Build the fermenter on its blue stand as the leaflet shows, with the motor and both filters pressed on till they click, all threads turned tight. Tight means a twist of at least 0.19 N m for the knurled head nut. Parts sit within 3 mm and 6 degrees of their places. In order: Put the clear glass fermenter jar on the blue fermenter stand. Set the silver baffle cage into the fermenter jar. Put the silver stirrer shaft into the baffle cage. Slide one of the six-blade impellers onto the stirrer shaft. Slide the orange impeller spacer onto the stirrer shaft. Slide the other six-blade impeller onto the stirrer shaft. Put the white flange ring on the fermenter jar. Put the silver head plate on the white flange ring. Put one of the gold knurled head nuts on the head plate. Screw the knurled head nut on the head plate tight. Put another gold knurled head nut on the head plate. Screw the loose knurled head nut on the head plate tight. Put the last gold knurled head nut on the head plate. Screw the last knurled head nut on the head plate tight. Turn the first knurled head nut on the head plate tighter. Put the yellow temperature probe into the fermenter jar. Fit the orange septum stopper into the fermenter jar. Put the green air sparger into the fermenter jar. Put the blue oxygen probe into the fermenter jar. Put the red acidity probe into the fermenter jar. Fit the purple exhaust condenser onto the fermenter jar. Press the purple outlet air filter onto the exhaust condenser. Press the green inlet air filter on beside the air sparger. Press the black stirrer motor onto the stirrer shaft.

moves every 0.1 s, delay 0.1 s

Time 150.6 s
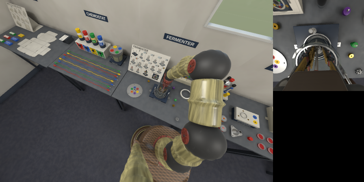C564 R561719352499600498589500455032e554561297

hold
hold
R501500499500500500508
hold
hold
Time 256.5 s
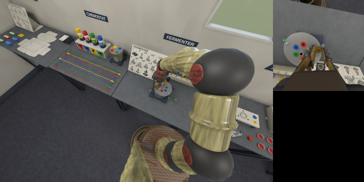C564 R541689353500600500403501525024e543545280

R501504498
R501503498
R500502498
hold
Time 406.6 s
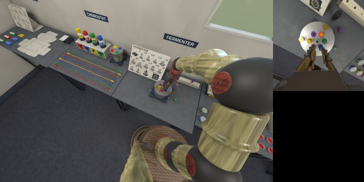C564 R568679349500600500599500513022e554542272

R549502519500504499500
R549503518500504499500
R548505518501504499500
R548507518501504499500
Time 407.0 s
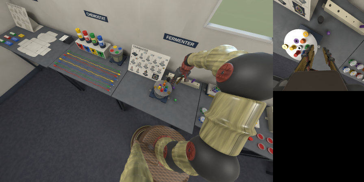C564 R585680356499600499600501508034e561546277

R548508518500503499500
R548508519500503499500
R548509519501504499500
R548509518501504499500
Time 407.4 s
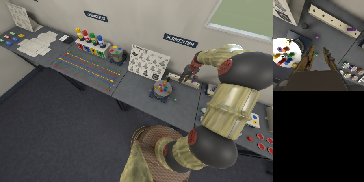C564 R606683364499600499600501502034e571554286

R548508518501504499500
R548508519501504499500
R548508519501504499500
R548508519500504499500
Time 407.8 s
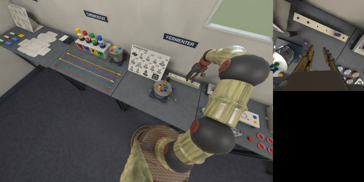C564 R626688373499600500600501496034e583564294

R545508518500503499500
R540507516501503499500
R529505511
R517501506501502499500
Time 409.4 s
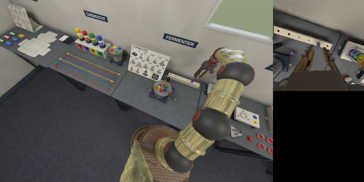C564 R650693382500600500599500490034e596580302

hold
hold
R500510498
R500520498
R499524498
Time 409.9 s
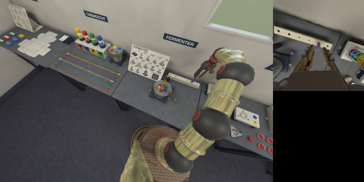C564 R650694382500600500599500490034e596581303

R499519499
R499515498
R499513498
R500507499
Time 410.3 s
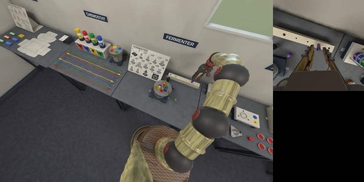C565 R650704382500600500599500490034e597586305

hold
R499498499
R499498498501500500477
hold
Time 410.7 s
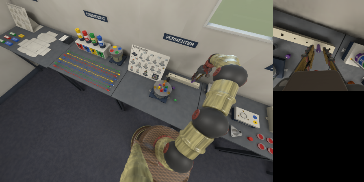C565 R650706382500600500599500490034e598587305

hold
R499499499
hold
hold
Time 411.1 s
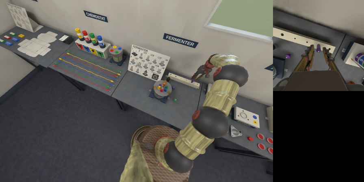C564 R650706382500600501599500490030e598587305

hold
hold
hold
hold
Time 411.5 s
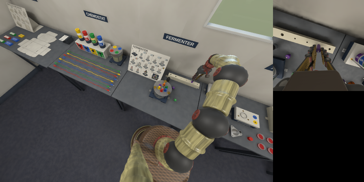C564 R650706382500600501599500490016e598587305

R500498499500500500494
hold
hold
R499498499
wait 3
R499486499
R496473499
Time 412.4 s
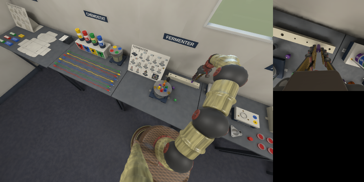C564 R650706382500600500599500490016e598587305

R484463496500501500500
R469465491499503501500
R457470489499505500500
R451476488500505500500
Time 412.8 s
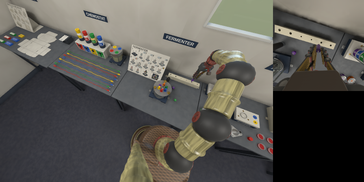C565 R644694380500600501599500488016e592577301

R449479487500505500500
R449479487499505501500
R449479487499505501500
R450480487499505501500
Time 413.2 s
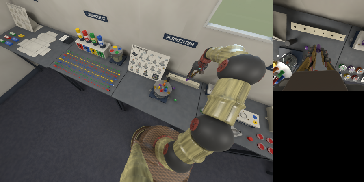C564 R623685376501600501598499480016e580563294

R450479487500505501500
R450479487500506501500
R450479487500506501500
R450480486499505501500
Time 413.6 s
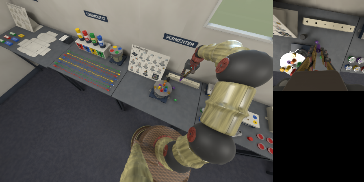C564 R602677371501600501596499472016e568552287

R450479486499505501500
R450479487499505501500
R449481487500505501500
R449484486500506501500
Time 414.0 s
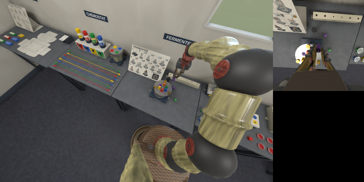C564 R578667365501600500593499464016e555543276

R450492486500506501500
R453500488499505501500
R468511492499503501500
R484518496
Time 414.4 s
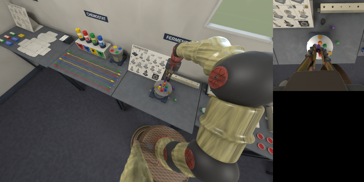C564 R559665361501600500591499458016e550541272

R496519497
R500513498
R501505498
hold
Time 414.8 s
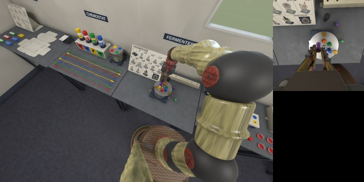C564 R555673360500600500590500457016e548543275

hold
R500498499
hold
hold
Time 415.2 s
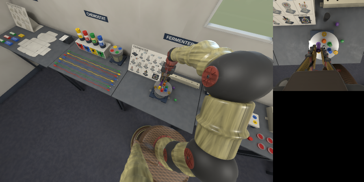C564 R555673360500600500590500457016e549543275

R501498499
R502498499
hold
hold
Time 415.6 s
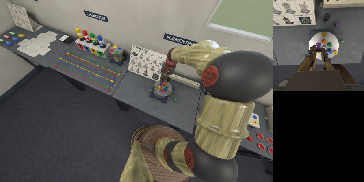C564 R555673360500600500590500457016e549543275

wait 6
R500499498
R500499498501501501500
R500500497
R500501497501500501500
R500502497501500501500
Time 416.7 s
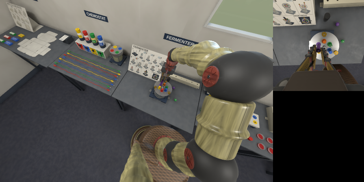C564 R555674360499600501590501456016e549543275

R500503498501500501500
R501504498
R501504498
R500503499
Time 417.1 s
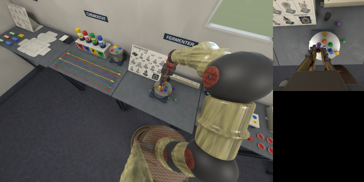C564 R555676360498600502590502456016e549544275

R500503499
R500503499
R501504498
R501503498
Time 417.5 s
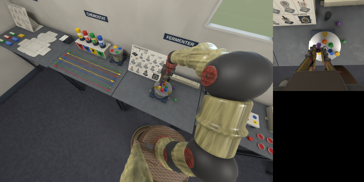C564 R555678360498600502590502456016e549544276

R501503498
R500503499
R500504499
R500502499
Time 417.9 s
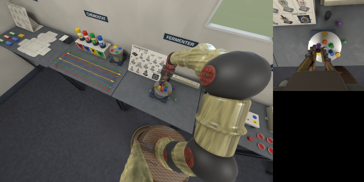C564 R555680360498600502590502456016e549545277

hold
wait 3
R501499499500500500510
R501499499500500500506
hold
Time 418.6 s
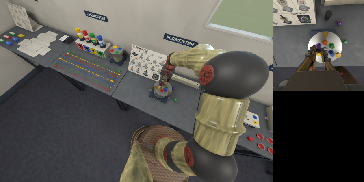C564 R555681360498600502590502456016e549545278

hold
hold
hold
hold
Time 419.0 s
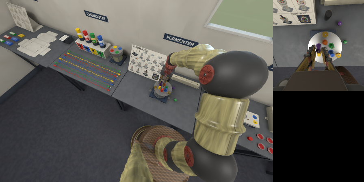C564 R555681360498600502590502456022e549545278

hold
R501492498
R501481498500500499500
R509473501499501499522
R524473504499502499500
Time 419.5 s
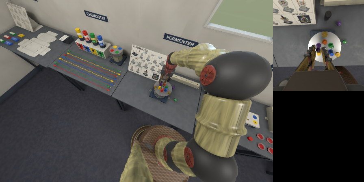C564 R555678360499600502590502456022e549544276

R539485508499504500500
R547502510499505500500
R548518510500506500500
R545528509500505499500
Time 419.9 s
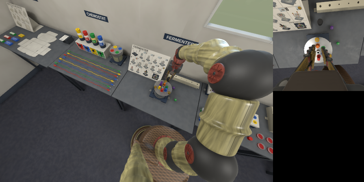C564 R569672363499600500588501452027e554544278

R540533507500505499500
R536537506501504499500
R533540505501504499500
R529544505501503499500
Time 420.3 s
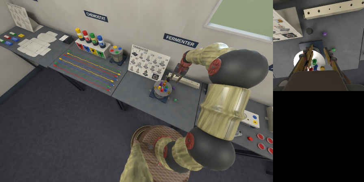C564 R587686367499600500584501445044e563553287

R524547504501503499500
R519547503
R515539502501502499500
R510527501
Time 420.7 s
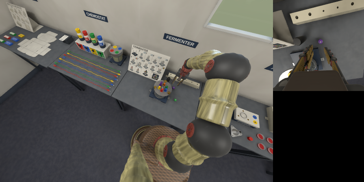C564 R597706369499600500581501442044e571565297

R506514500
R502505499
hold
hold
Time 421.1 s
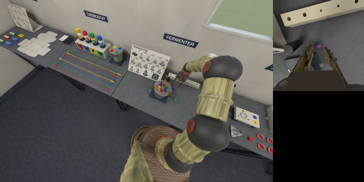C564 R600714369500600500581500441044e573570300

R501499499
hold
hold
hold
R500509498
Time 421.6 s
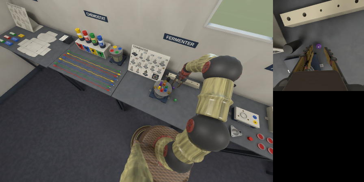C564 R600714370500600501581500441044e573570300

R501520498
R501524498499500501500
R501519500
R501516499
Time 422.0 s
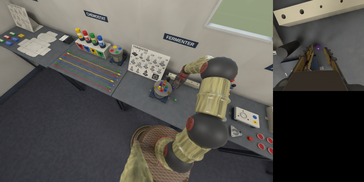C564 R601721370499600500581500441044e575575303

R500513498
R500507498
hold
hold
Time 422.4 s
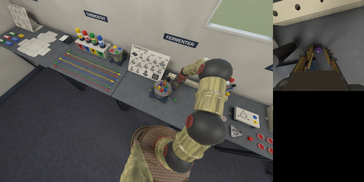C564 R601728369499600500581500441044e576579306

R500499498500500500466
hold
hold
hold
hold
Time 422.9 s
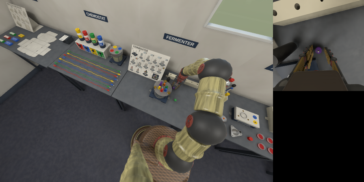C564 R601728369499600500581500441044e576579306

hold
hold
hold
hold
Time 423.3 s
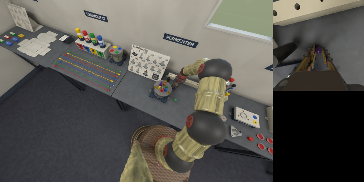C564 R601728369499600500581500441025e576579306

hold
hold
hold
hold
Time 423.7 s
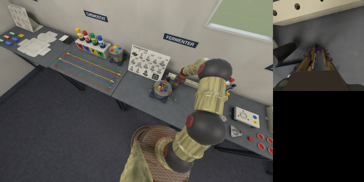C564 R601728369499600500581500441024e576579306

hold
R499485499
R497471498501499500500
R491457498
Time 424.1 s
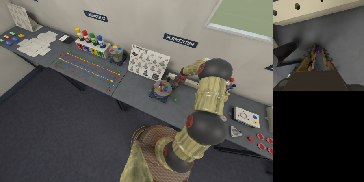C565 R600726369499600499581500441023e575578305

R484450496500498500500
R481446496499498500500
R480446496499498500500
R479448496499498501500
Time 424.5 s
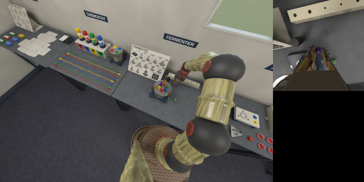C564 R595707368500600501582500443023e569564297

R475450496499497501500
R470453494499496501500
R464456493500496500500
R460460492500496500500
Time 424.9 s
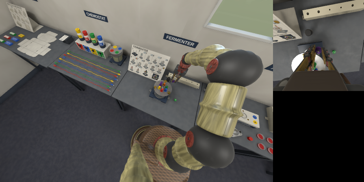C564 R584686367500600500585500447023e561552287

R457463492499495501500
R456467492499495501500
R458472492499495501500
R467483493500496501500
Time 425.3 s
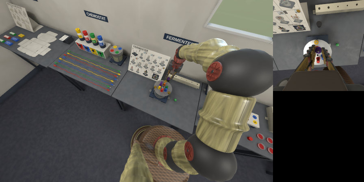C564 R566671364500600500588500452023e553544277

R479496495
R491506497500499501500
R498508499
R500505499
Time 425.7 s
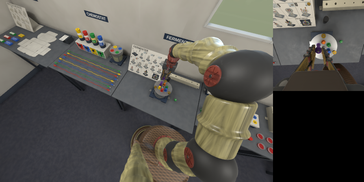C564 R557668363500600500590500456023e549542275

hold
hold
R500498498
hold
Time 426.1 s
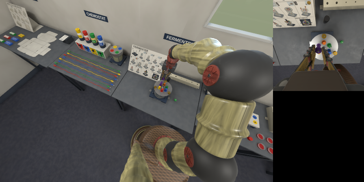C564 R556670362500600500590501456023e549543275

hold
hold
hold
hold
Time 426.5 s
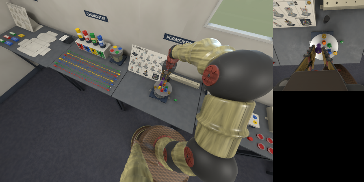C564 R556670363500600500590501456023e549543275

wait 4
R500499497
R499499496499500500500
R499499495
R499499495
R499499494
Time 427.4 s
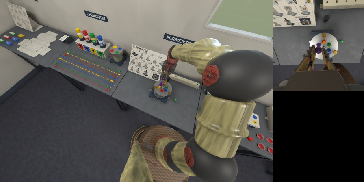C564 R556670362500600499590500456023e549543275

R499499494
R499500495
hold
R500501498
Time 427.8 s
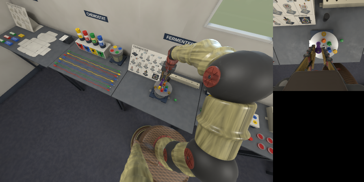C564 R555671360500600499590500456023e549542274

R500502498
R500504498
R501503499
R501503499
